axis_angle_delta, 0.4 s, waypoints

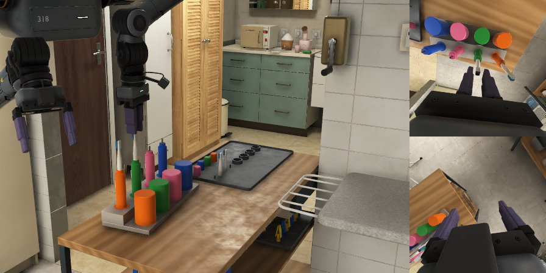R 507 -302 294, 44 -10 -89, -15 -99 3, 94. L 411 4 248, 0 0 -100, 38 -92 0, 23. Camera 1459 -793 619, -67 69 -29, 72 70 1

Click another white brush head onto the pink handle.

right position: 0.0 0.0 0.0
left position: -0.1 5.8 3.9; rotation: -0.05 0.02 -1.00 1.4
